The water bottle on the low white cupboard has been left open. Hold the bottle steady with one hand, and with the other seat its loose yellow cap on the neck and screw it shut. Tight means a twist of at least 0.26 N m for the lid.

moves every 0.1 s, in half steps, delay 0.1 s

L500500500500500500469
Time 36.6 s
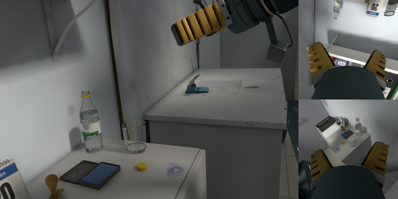C516 R536517510424537447448514584087e631451497 L519508369427538557441506420087e629449342

R496502499 L498504506501498496500
R488508496 L494510513502496488500
R471518492502498501500 L486524527503494480500
R456526488 L475538544504490473500
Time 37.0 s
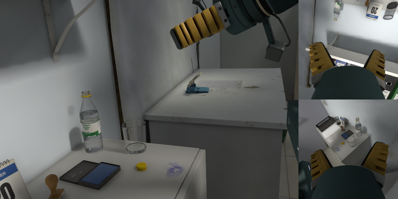C516 R534518510424537447448514584087e631451498 L518509371428541555443510418078e628449342

R440534483503498500500 L467552561503488467500
R431540481504498501500 L464560571503486467500
R428544478504498501500 L464562574502484468500
R426544477504498501500 L465562577502484468500
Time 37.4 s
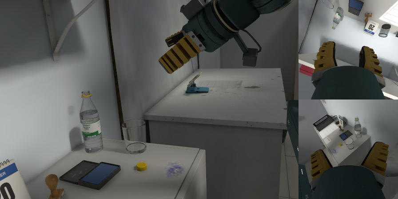C516 R521525506425538446446512583087e621455503 L511521384434556550455525414057e613446342

R438538481504500501500 L469554565503486474500
R456524488 L479538545502490481500
R471516492502500501500 L488524531500492487500
R476514491502498501500 L489520527500492490500
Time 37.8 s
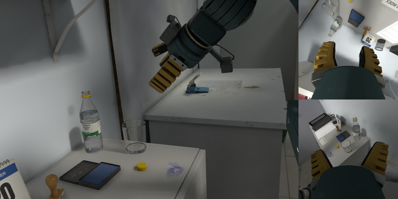C516 R508533502425539446445509583087e608462507 L505532397441567545469533411057e591447343

R473516492 L483522528500494490500
R465522490503500500500 L480530535501492486500
R447532483504498501500 L475546554500486477500
R431540481504498501500 L465560569500482472500
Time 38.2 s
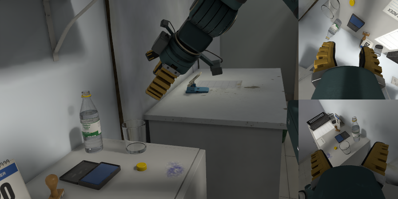C516 R502537500426540446444508583087e604464508 L501537404445572542478536409057e583448345

R424544480503498502500 L461568574498480470500
R425544479503498502500 L466570568498478473500
R429544477504498501500 L472576564498478473500
R429546477504498501500 L472584557497476472500
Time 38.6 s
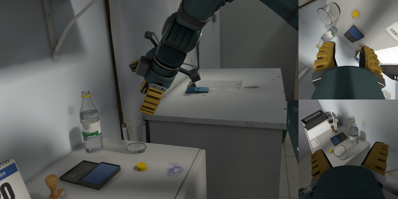C516 R486546495426540446442505582087e590474510 L494552419456583533500537407057e560455353

R429548477504498501500 L474588548496476473500
R434546473504498501500 L479590539494476475500
R442544474 L485586529494476475500
R449544475503500502500 L491582521493474477500
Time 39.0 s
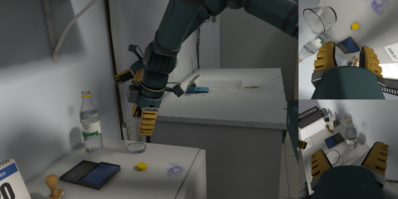C516 R471556490427542445441502580087e576485508 L488572429469592523524531408057e540468364

R459538480503500502500 L493566512493474477500
R474526484 L497548508493478479500
R486516489502500501500 L499532502494482485500
R492510494 L500518503495488491500
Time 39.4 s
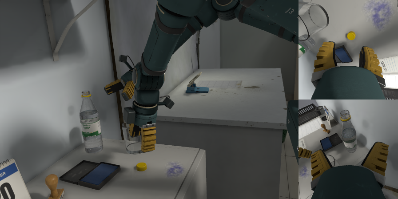C516 R463564485427542446440500580087e567495505 L487586432483598513546520414057e529482372

L500506503498494496500
R500500500
hold
hold
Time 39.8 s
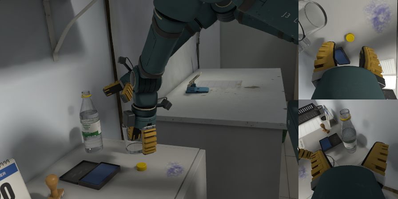C516 R462565485427542446440500580087e567496505 L487587432484598512549518415057e529483373

R489510494499500502500 L499510502498496496500
R477524484495498506500 L496522502496492492500
R455546469490498513500 L493536502493486489500
R438562459486500517500 L492544504493482487500
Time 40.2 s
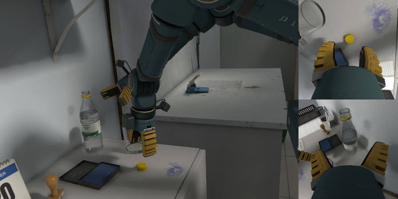C516 R459568483426538444440500580087e565499505 L487590432488599509553514417057e527485374

R430564450484502520500 L493546505491480485500
R431560448485502522500 L496546502491480485500
R449544462489500517500 L497538500493484489500
R469526475493500509500 L498528499493490492500
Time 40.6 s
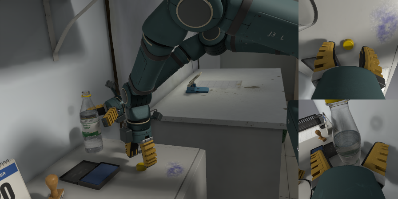C516 R444582472422520441440500580087e554528498 L485601433498600501567502426057e522496380

R480514484496502505500 L502520501495494496500
R486508489 L500518500
R492504494
hold
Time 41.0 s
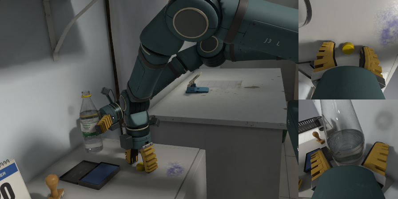C516 R440585469421518441440500580087e552533495 L485604433500600499569499427057e521499382

hold
R500498500500500500462 L502500501500500500460
R497500500 L500500500500500500460
L500500500500500500460
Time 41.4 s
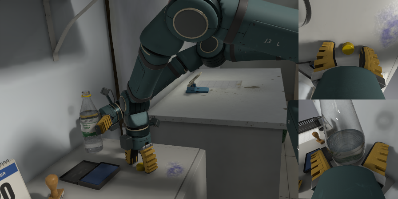C516 R440584469421518441440500580087e552533495 L485604433500600499569500427057e521499382

hold
L500500500500500500460
L500500500500500500466
hold
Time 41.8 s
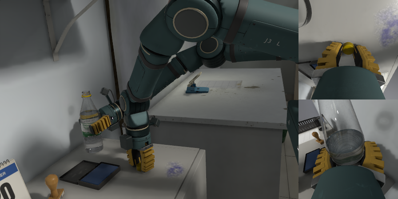C516 R440584469421518441440500580056e552534494 L485604433500600499569500427027e521499382

hold
hold
R500500500
hold
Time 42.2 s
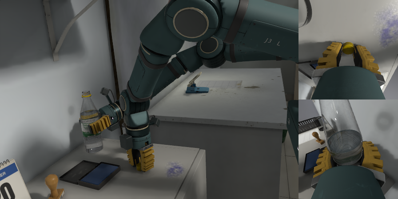C516 R440584469421518441440500580054e552534494 L485604433500600499569500427026e521499381

hold
R503490500 L500494500
R510482503 L500482500500498500500
R526474518 L502460501500496500500
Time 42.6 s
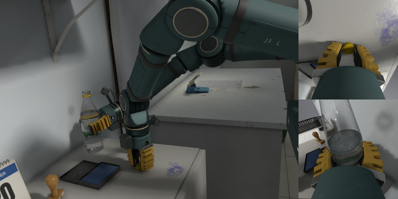C516 R441583469421518441440500580053e553531496 L485602433500600499569500428025e521498381

R547476535 L502444501500494500500
R561484551 L503438502500494500500
R571492559 L508438503500492500500
R575496560 L511438506500492500500
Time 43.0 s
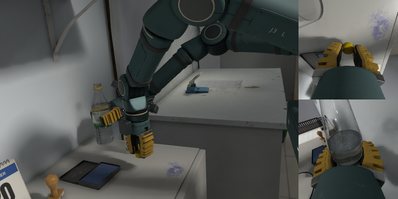C516 R453580479421518442441500580053e561522508 L486590434500600500573500431025e525490379

R579498558e547464553 L514438508500494500500
R584498549e550464550 L517440511500494500500
R588498540e555464549 L520442511500492500500
R591498521e553466542 L523446513500492500500
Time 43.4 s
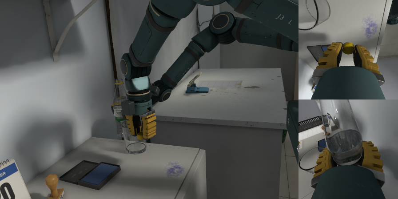C516 R469580488421518442441500580053e569516517 L489578435499600500576500435025e529483378

R595500509e553464537 L524444514500494500500
R594498491 L526444516500494497500
R594498475 L528446517498494499500
R585498458 L528448517500492500500
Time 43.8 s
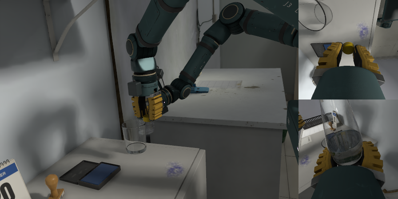C516 R491580488421518442441500581053e584507527 L495565439500600499579500439025e535475377

R576498446 L527448514500492500500
R566500430 L527446514500494500500
R552498421 L526446516500494500500
R540500414 L528448517500492500500
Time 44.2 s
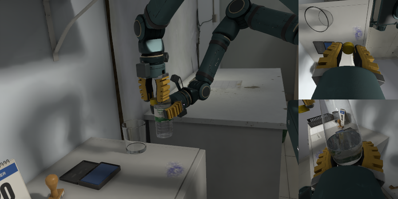C516 R504580476421518441441500580053e588504529 L500554442500600499582500443025e539470377

R531498410 L529450518500492500500
R524498412 L532450518500494500500
R520500421 L533452519501494498500
R516508441 L537464521500492500500
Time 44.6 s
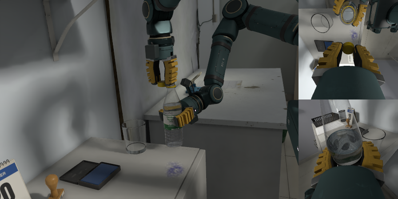C516 R511580458421518441440500580053e584505526 L507543446500600500585500447025e545464377

R514516457 L541480525500492500500
R510518477 L538510523500494500500
R507514491 L526536516500494500500
R502508497 L512540507
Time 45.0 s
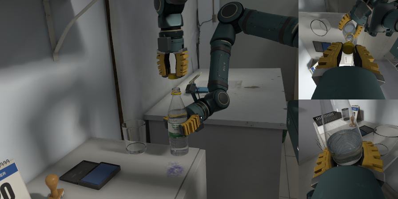C516 R513583450421518441440500580053e578508524 L515542450499600500588500452025e548462379

R501506498 L503528502501496498500
L501520498
L501516498
L500508500
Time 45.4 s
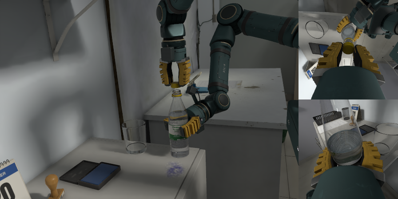C516 R513584449421518441440500580053e578509524 L516548451500600500589500454025e546463381

hold
hold
L500500500
hold
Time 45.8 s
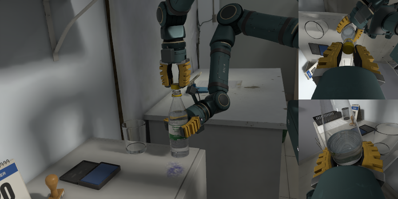C516 R513584450421518441440500580053e578509524 L516549451500600500589500454025e546464381

L500502500
L500506500
L500510500
L500510500
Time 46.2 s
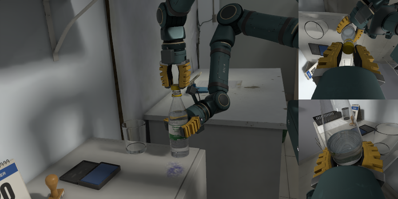C516 R513584450421518441440500580053e578509524 L516550451500600500589500454025e546464381

L500510500
L500512500
L500512500
L500512500
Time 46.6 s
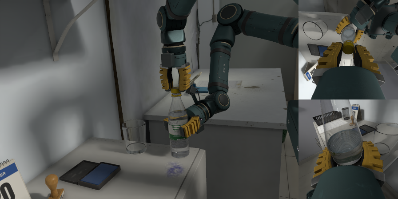C516 R513584449421518441440500580054e578509524 L516552451501600500589500454025e545465382

L500500500
hold
hold
hold
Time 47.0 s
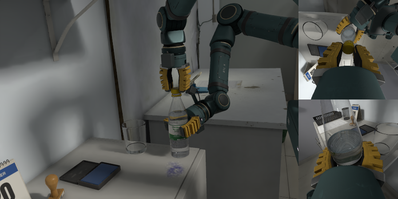C516 R513584449421518441440501580053e578509524 L516552451500600500589500454025e545465382

hold
hold
L500500500499504502500
L500502500499528502500
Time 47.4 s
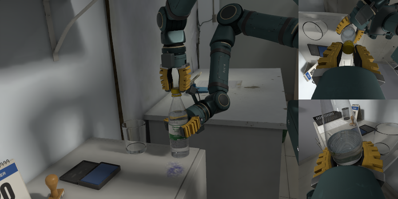C516 R513584449421517441440500580053e578509524 L516552451500600500588500453025e545465382

L500502500500554500500
L498502499500572500500
L498502499499580502500
L500502500499584502500
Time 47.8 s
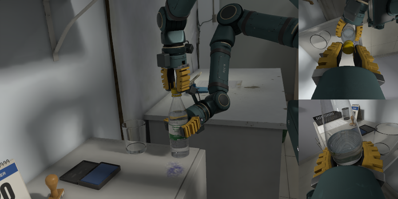C516 R513584449421517441440500580053e578509524 L516552451500600500556500417025e542467380

L500504500500586500500
L498504499500584500500
L498502499499584502500
L500502500499584502500
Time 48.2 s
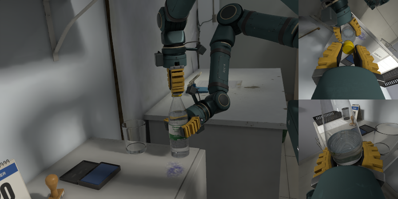C516 R513584449421518441440500580053e578509524 L516552451500600500504500400025e540469378

L500502500500584500500
L500504500500584500500
L498504499500584500500
L498504499500584500500
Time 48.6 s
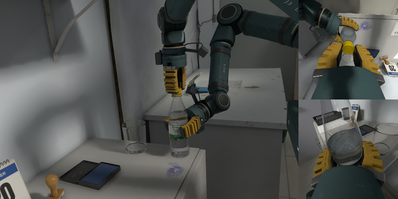C516 R513584449421518441440500580053e578509524 L516552451500600500444500417025e536473375

L500504497500582500500
L501504498500582500500
L500504500500586500500
L500504500500584500500
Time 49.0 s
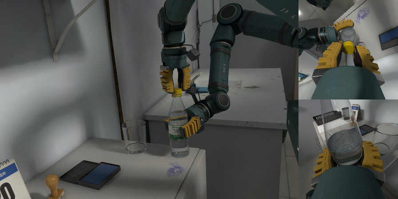C516 R513584449421518441440500580053e578509523 L516552451500600500404500474025e532478373

L498504499500584500500
L498506499500584500500
L498506499499582502500
L498506499500584500500
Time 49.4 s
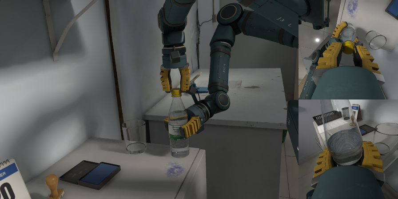C516 R513584449421518441440500580053e578509523 L516553451500600500406500535025e529482371

L498504499500586500500
L498504499500584500500
L498506499500582500500
L498506499500584500500
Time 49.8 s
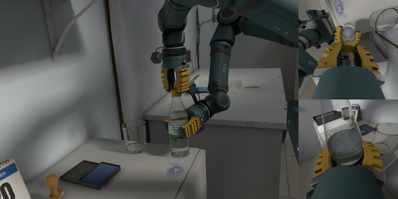C516 R513584449421518441440500580053e578509523 L516553451500600500446500584025e526486369

L498506499500584500500
L498504499500584500500
L498506499499584502500
L500504500499578502500
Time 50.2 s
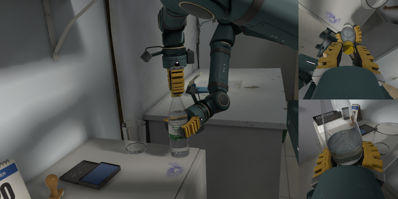C516 R513584449421518441440500580053e578509523 L516553451500600500497500600025e524490368

L498504499500570500500
L498504499500556500500
L498506499500546500500
L500504500500534500500
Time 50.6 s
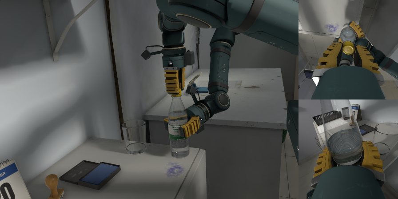C516 R513584449421518441440500580053e578509523 L516553451500600500547500588025e522494367

L500504500499526502500
L498504499499524502500
L498506499498520499500
L498506499498514499500
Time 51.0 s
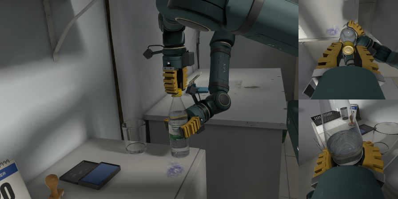C516 R513584449420518443442501582053e577509523 L516553451500600500559500581025e522495367

hold
hold
L500506497499504502537
hold
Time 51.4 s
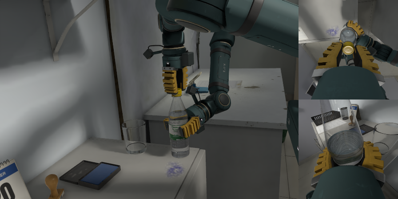C516 R513584449420518443442500581052e577509523 L516553451500600500560500580025e522495367

L498504499
hold
hold
hold
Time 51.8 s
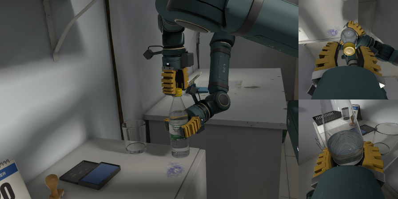C516 R513584450421518441440500580053e578509524 L515553451500600500561500579057e522495367

L500500500500502500500
L500500500
L500498500
L500490500503500502500
